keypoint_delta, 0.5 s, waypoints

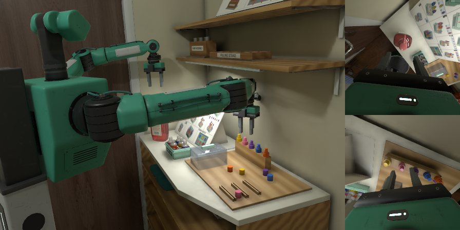R 315 415 1234, 0 100 0, 76 0 -65, 40. L -108 219 1558, 1 100 0, 90 -1 -44, 64. Base. Camera 1347, -2 25 97, 100 6 0

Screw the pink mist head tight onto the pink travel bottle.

R495538499 L500500500 B500500500
